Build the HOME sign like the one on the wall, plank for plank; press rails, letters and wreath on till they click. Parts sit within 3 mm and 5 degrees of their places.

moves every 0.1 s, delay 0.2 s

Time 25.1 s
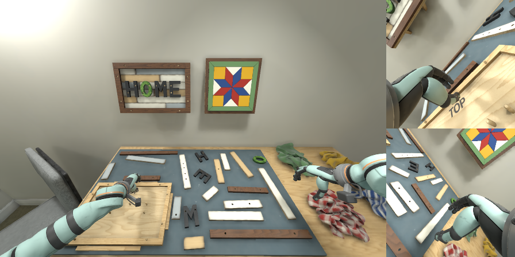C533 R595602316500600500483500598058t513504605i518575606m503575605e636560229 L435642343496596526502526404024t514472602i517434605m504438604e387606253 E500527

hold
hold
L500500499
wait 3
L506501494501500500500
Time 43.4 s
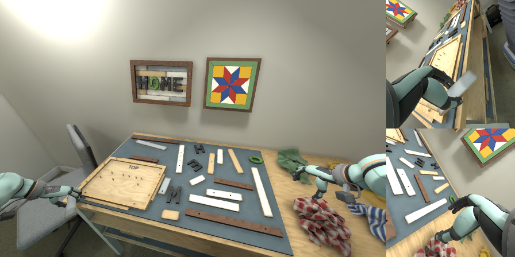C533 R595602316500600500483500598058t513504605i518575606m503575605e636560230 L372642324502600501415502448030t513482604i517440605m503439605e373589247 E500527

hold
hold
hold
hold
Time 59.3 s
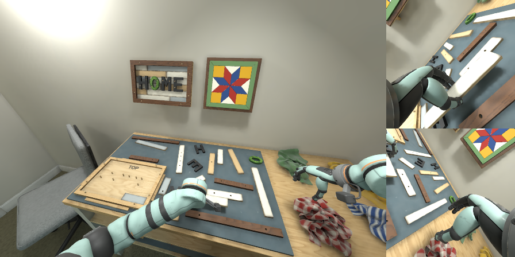C533 R595602316500600500483500598058t513504605i518575606m503575605e636560229 L506638329499600499480499402030t513483604i518441605m503440605e434614279 E500527

L441499507497500502500e456491490
L441499507497500502500e458489489
L441499507497499502500e460487487
L441499507497499502500
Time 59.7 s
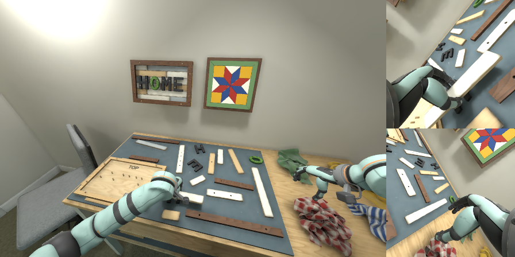C533 R595602316500600500483500598058t513504605i518575606m503575605e636560229 L481638333497600495479494402030t513483604i518441605m503440605e414612275 E500527

L441499507497500502500
L442499507497500502500
L441498507497500503500
L441499507497500503500
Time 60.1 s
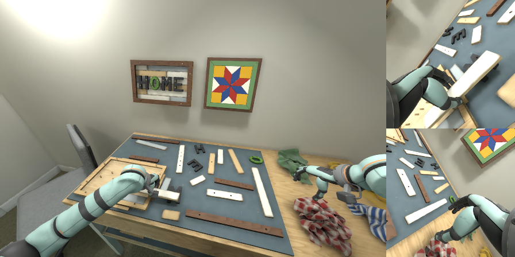C533 R595602316500600500483500598058t513504605i518575606m503575605e636560229 L454638336494599490480489403030t513483604i518441605m503440605e397605269 E500527

L442499507497499502500
L442499507497499502500
L441499507498500502500
L442499507498500502500
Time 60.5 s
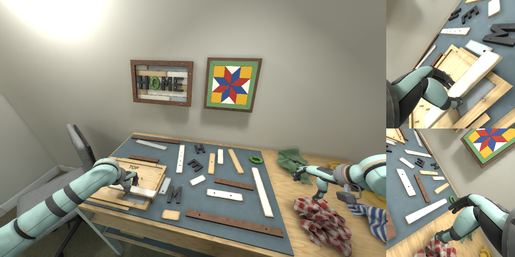C533 R595602316500600500483500598058t513504605i518575606m503575605e636560229 L428638339491599485481484403030t513483604i518441605m503440605e385597262 E500527

L446500506498500502500
L451503506498500502500e497496498
L463505504
L476505502
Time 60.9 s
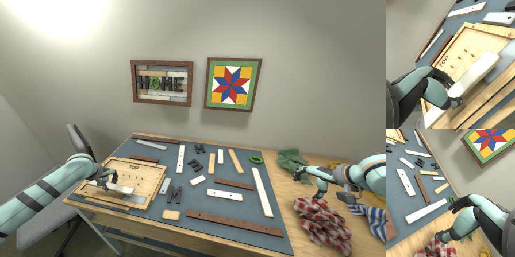C533 R595602316500600500483500598058t513504605i518575606m503575605e637560229 L403639343489598482481480404030t513483604i518441605m503440605e380591258 E500527

L488503500
hold
hold
hold
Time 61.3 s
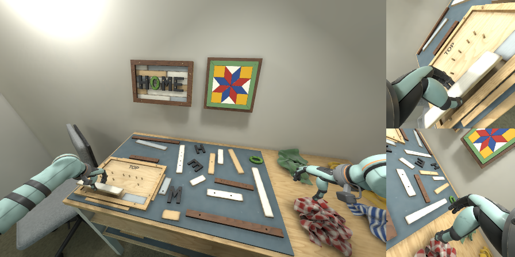C533 R595602316500600500483500598058t513504605i518575606m503575605e637560229 L391641344488597481481479404030t513483604i518441605m503440605e380591258 E500527

hold
hold
L501498499
L502498499
hold
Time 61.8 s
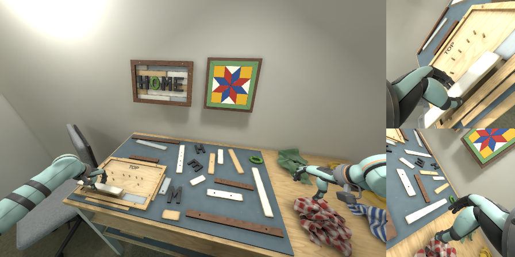C533 R595602316500600500483500598058t513504605i518575606m503575605e637560229 L391641344487597481481479404030t513483604i518441605m503440605e379591258 E500527

hold
hold
L500502501
L501505502499500499500
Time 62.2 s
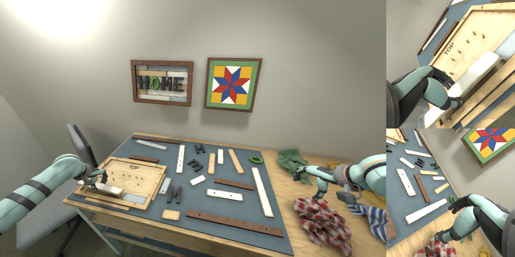C533 R595602316500600500483500598058t513504605i518575606m503575605e637560229 L391641344487597481481479404030t513483604i518441605m503440605e379591258 E500527

L501506501
L500507499
L500506499
L501504499
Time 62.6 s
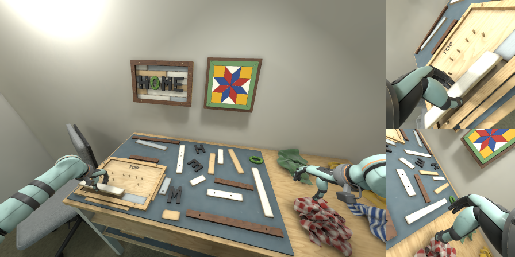C533 R595602316500600500483500598058t513504605i518575606m503575605e637560229 L391644345488597480481478404030t513483604i518441605m503440605e381592259 E500527

L502502498
L502500498
L503499499
L503499499
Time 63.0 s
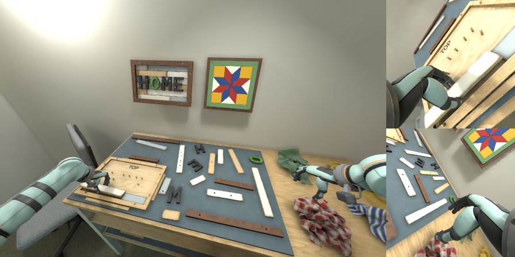C533 R595602316500600500483500598058t513504605i518575606m503575605e637560229 L392646345488597480481478404030t513483604i518441605m503440605e381593259 E500527

L502500499500500499500
L501501499500500497500
L500502499499500496500
L500502498499500497500
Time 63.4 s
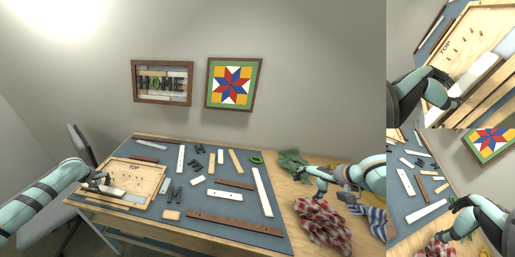C533 R595602316500600500483500598058t513504605i518575606m503575605e637560229 L393647345489597480481478404030t512483604i518441605m503440605e382594259 E500527

L501501499500500497500
L501500499
hold
hold
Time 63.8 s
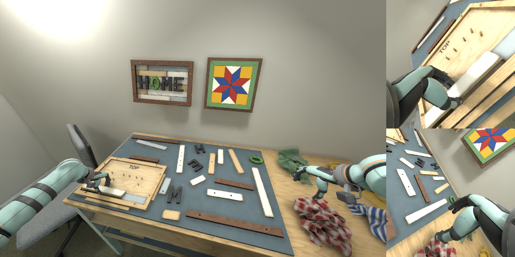C533 R595602316500600500483500598058t513504605i518575606m503575605e637560229 L392648344494598479480478404030t513483604i518441605m503440605e382594259 E500527

Lt502490498i500507498m500504499
Lt501496500i500502500m500501500
Lt500501500i500499500m500499500
Lt500501500i500499500m500498500
Lt500502500i500498500m500498500
Lt500502500i500498500m500497500
Lt500504500i500495500m500495500
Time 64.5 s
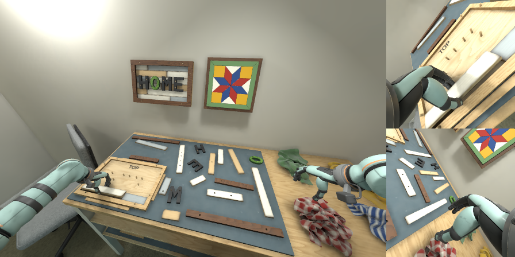C533 R595602316500600500483500598058t513504605i518575606m503575605e637560229 L393648344494598479480478404033t512485604i518439605m503439606e382594259 E500527

L499499499t500503500i500495500
hold
Lm501499500
hold
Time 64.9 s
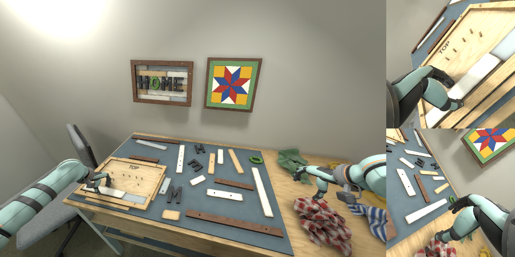C533 R595602316500600500483500598058t513504605i518575606m503575605e637560229 L393648344494598479480478404040t512488604i518435605m503434606e382594259 E500527

L500498499
L500497498
hold
L500498498
L499498496
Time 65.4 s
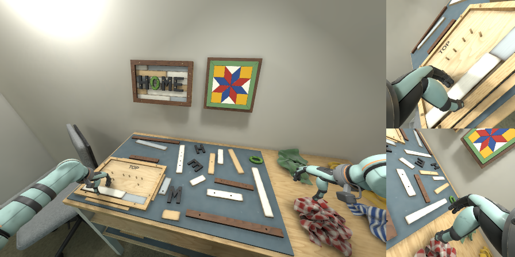C533 R595602316500600500483500598058t513504605i518575606m503575605e637560229 L392648344494598479480478404042t512488604i518434605m504433606e382594259 E500527

L499498493
L499498492
L498498493
hold
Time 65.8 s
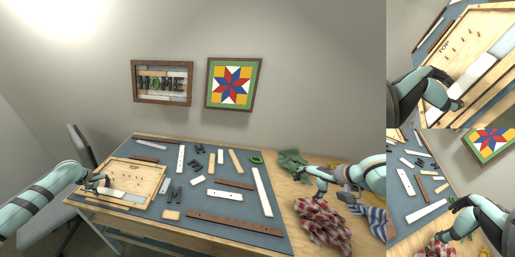C533 R595602316500600500483500598058t513504605i518575606m503575605e637560229 L392648342494598479480478404042t512488604i518433605m504433606e381594257 E500527

L500499498
L500498500m500501499
L501496502i500501500
L501485502503500499500
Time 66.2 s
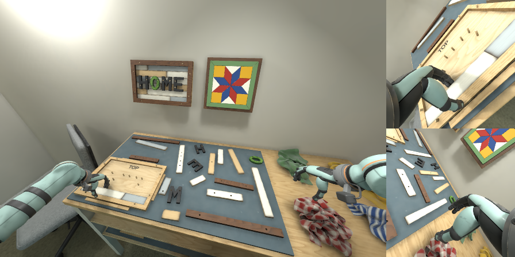C533 R595602316500600500483500598058t513504605i518575606m503575605e637560229 L392648341494598479480478404043t512488604i518433605m504433606e380594256 E500527

L500475500508500497500
L499477498513500496500
L499485497516500496500
L499492497511500497500
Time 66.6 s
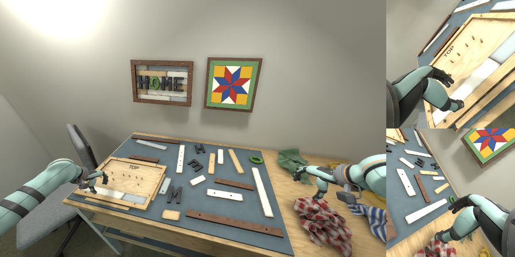C533 R595602316500600500483500598058t513504605i518575606m503575605e637560229 L392641342497599487479487403042t512488604i518433605m504434605e378592254 E500527

hold
hold
hold
L512499496t500503500i500497500m500497500
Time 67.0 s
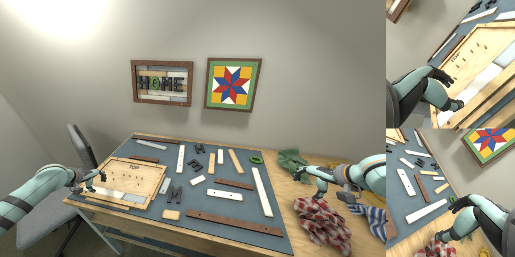C533 R595602316500600500483500598058t513504605i518575606m503575605e637560230 L392638342500600500479500402042t512488604i518433605m504434605e376593248 E500527

L526498491t500508500i500492500m500492500
L539498486500499500500e504509496
L549499484500498500500e507514497
L554499483e509516500
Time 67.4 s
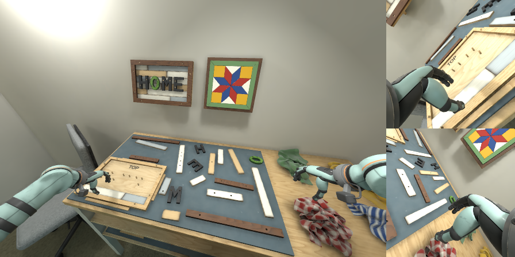C533 R595602316500600500483500598058t513504605i518575606m503575605e637560229 L400638340500600500480500402051t512493605i518429606m504429605e376593246 E500527

L556498483501499500500
L556499482
L556499482500499499500
L556499482500498499500
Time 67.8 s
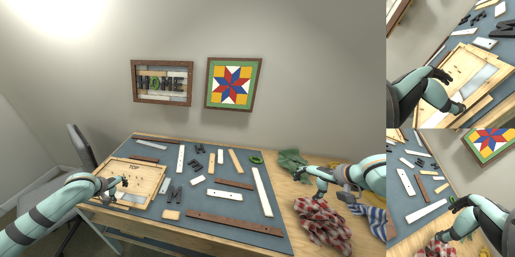C533 R595602316500600500483500598058t513504605i518575606m503575605e637560229 L424638333499600501482501402058t512496604i518426605m504426605e380600246 E500527

L555498482
L556499482500499499500
L555500483
L550504484500499500500
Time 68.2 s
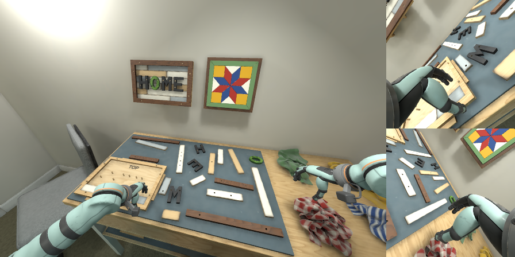C533 R595602316500600500483500598058t513504605i518575606m503575605e636560229 L449638325500600501484501401058t512496604i518426605m504426605e390610251 E500527

L542510486
L531512489
L519512492
L508507496
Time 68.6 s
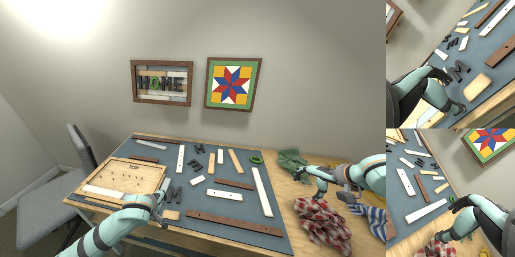C533 R595602316500600500483500598058t513504605i518575606m503575605e636560229 L470642319500600502486501401058t512496604i518426605m504426605e405620256 E500527

hold
L499499499
hold
hold
hold
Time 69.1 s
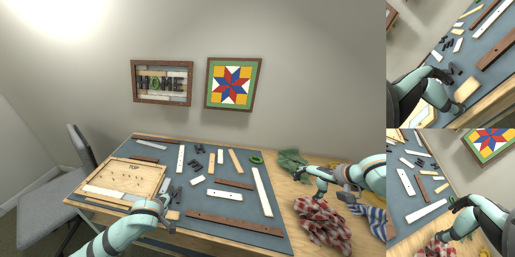C533 R595602316500600500483500598058t513504605i518575606m503575605e636560229 L474645317500600501485501401058t512496604i518426605m504426605e410622255 E500527

L498499500
L497499500
hold
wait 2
L500503499501500500500t500495500i500505500m500505501
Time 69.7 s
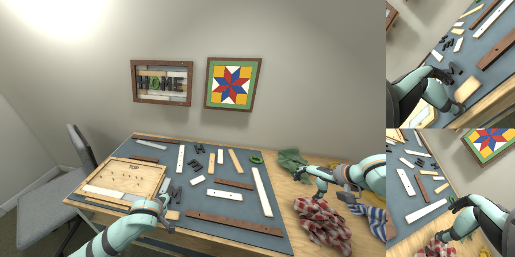C533 R595602316500600500483500598058t513504605i518575606m503575605e636560229 L473645317500600501486501401058t512496604i518426605m504426605e409622255 E500527

L500508499
L499511499m500505500
L499511499t500495500i500505500m500505500
L499509499i500505500m500505500
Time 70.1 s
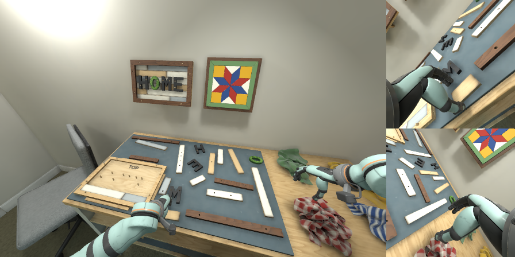C533 R595602316500600500483500598058t513504605i518575606m503575605e636560229 L473647318500600502486502401050t512492605i518430605m504430606e409622255 E500527

L499505499t500496500i500505500m500505500
L500502499t500496500i500505500m500505500
Lt500496500i500505500m500505500
Lt500496500i500505500m500505500
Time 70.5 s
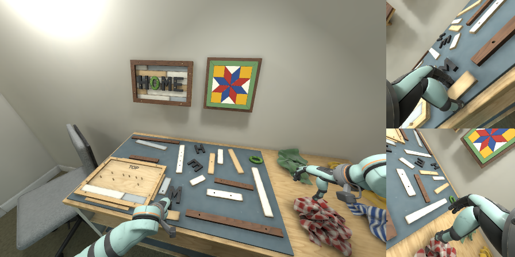C533 R595602316500600500483500598058t513504605i518575606m503575605e636560229 L473651317500600502486502401040t512488605i518435605m504435605e408623253 E500527

Lt500495500i500505500m500505500
Lt501500500i500506500m500505500
Li500506500m500505500
Lt501498500i500501500m500501500
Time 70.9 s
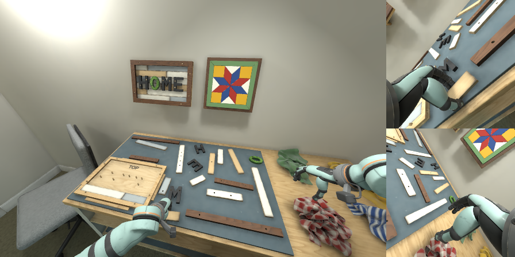C533 R595602316500600500483500598058t513504605i518575606m503575605e636560229 L474651318500600502485502401033t512487605i518441606m504441605e409623254 E500527

Lt501492499i500503499m500501499
Lt501485498i500505498m500502499
Lt501483497i500508498m500503499
Lm500504499
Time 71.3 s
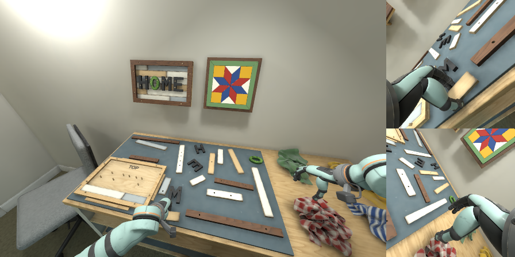C533 R595602316500600500483500598058t513504605i518575606m503575605e636560229 L474651317500600502485502401031t513487605i518443606m504443605e409623253 E500527

Lt501483497i499508498
Lt502484497
hold
hold
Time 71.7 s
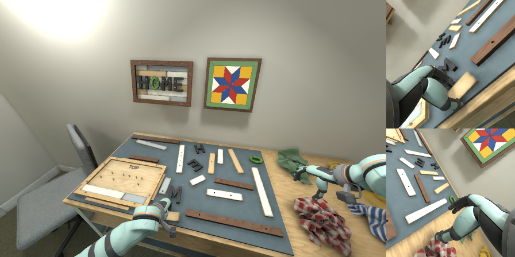C533 R595602316500600500483500598058t513504605i518575606m503575605e636560230 L474651318500600502485502401030t513486605i518443605m504443605e409623254 E500527

Lt501484497
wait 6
L499489500
L499479500
L500477499
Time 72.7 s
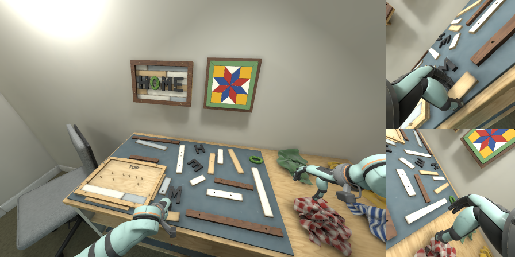C533 R595602316500600500483500598058t513504605i518575606m503575605e636560230 L473651318500600502486502401030t513486605i517443605m504443605e409623254 E500527

L500481499
L499489499
hold
L499498499
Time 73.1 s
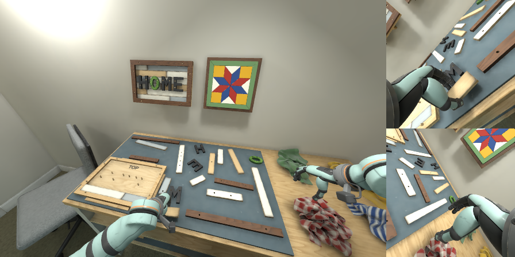C533 R595602316500600500483500598058t513504605i518575606m503575605e636560229 L474642318500600502486502401030t513485604i517443605m504443605e410623255 E500527

hold
B500501501
B504507506
B511518515
L496500501500500499500 B518530524
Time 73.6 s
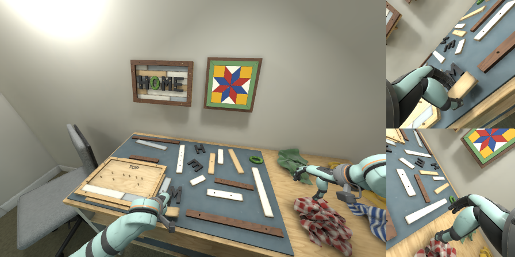C533 R595602316500600500483500598058t513504605i518575606m503575605e636560229 L473642318500600502485502401030t513485604i517443605m504443605e410623256 E500527

B524540532
B527547537
B528549538
B526546536
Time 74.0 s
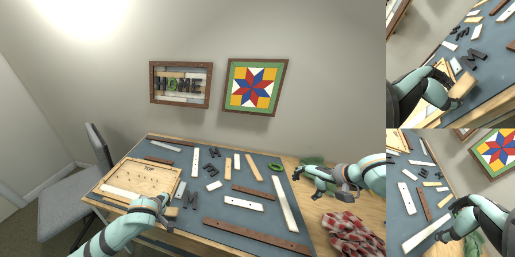C533 R594602316500600500483500598058t513504605i518575606m503575605e638560227 L472642318500600502486502401030t513485604i517443605m504443605e411622255 E500527

B523539531
B517529524
B510517514
hold
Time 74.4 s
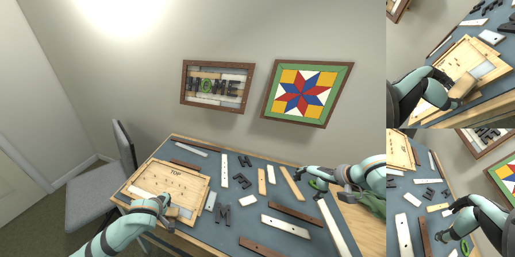C533 R596602315501600499483501598058t513504605i518575606m503575605e640560225 L474642317501600502485502401030t513485604i517443605m504443605e414623254 E500527

hold
hold
hold
hold
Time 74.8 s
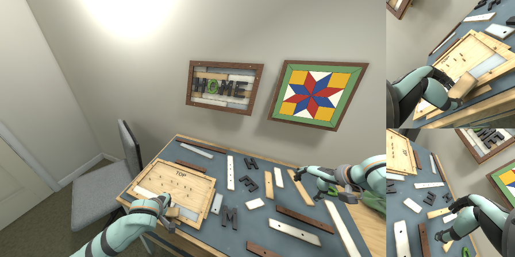C533 R595602316500600500483500598058t513504605i518575606m503575605e636561229 L474642317500600502485502401030t513485604i517443605m504443605e410623255 E500527

hold
hold
hold
hold
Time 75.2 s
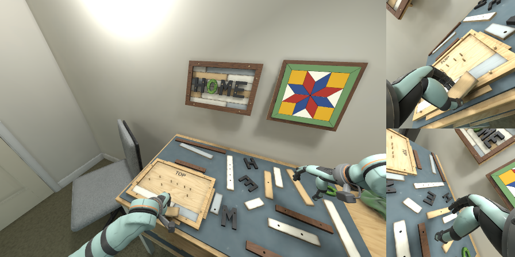C533 R595602316500600500483500598058t513504605i518575606m503575605e637560229 L474642317500600502486502401030t513485604i517443605m504443605e411623255 E500527

hold
L493492506499502500500
L486487513497504501500
L480490519496505502500
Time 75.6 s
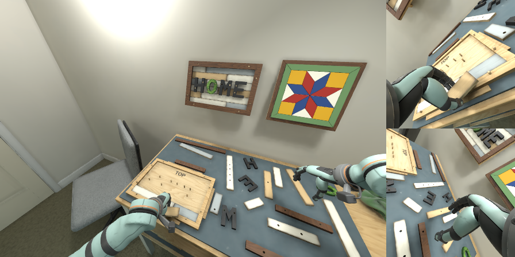C533 R595602316500600500483500598058t513504605i518575606m503575605e636560229 L473642318500600502485502401030t513485604i517443605m504443605e410623255 E500527

L476494524495507502500
L470497531494508502500
L465498536493510503500
L462498539492511503500
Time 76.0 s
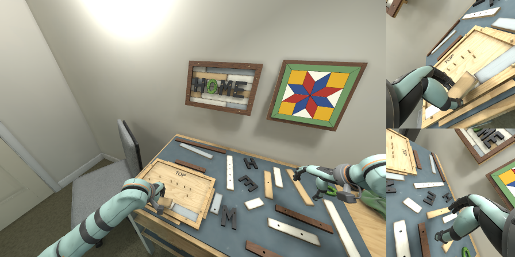C533 R595602316500600500483500598058t513504605i518575606m503575605e636560229 L464638327497600495476494403030t513485604i517443605m504443605e405617262 E500527

L461499541492510502500
L463503538494509501500
L468506533496507501500
L476509523498504501500
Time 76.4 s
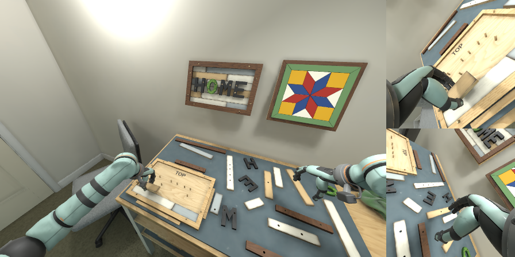C533 R595602316500600500483500598058t513504605i518575606m503575605e636560229 L447639345492598483461481410030t513485604i517443605m504443605e400606271 E500527

L484510514499502501500
L492506506
hold
hold
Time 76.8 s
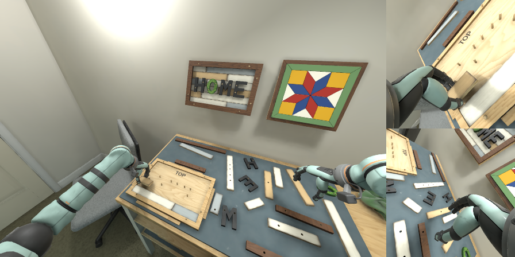C533 R595602316500600500483500598058t513504605i518575606m503575605e636560229 L438643354490597480456478413030t513485604i517443605m504443605e402602277 E500527

hold
hold
hold
L499502499
L499505499
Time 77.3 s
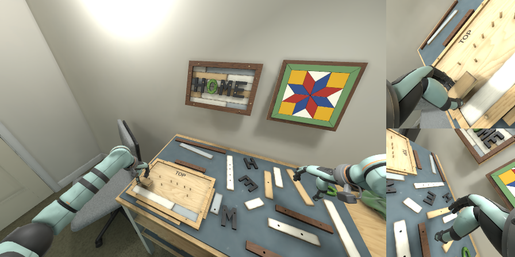C533 R595602316500600500483500598058t513504605i518575606m503575605e636560229 L438643355490598480456478413030t513485604i517443605m504443605e402602277 E500527

L499507499
L500507499
L500506499
L498504499
